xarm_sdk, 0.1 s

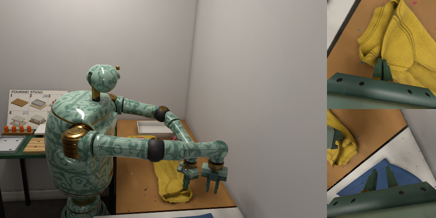R 651 -136 142, 0 0 -100, 98 -21 0, 25. L 544 21 37, -7 -3 -100, -63 77 2, 2. Base. Camera 441 -1140 878, -3 94 -34, 100 6 7
right.set_servo_cartesian([651.2, -135.6, 142.0, 179.9, -0.1, 78.2])
right.set_gripper_position(194)
left.set_servo_cartesian([544.4, 21.1, 36.7, 178.7, -4.1, -140.5])
left.set_gripper_position(18)
base.move(0.0, 0.0, 0.0)

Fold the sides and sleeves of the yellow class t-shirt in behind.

left.set_servo_cartesian([544.8, 21.1, 36.1, 179.3, -3.7, -140.5])
left.set_gripper_position(0)
base.move(0.0, 0.1, 0.0)
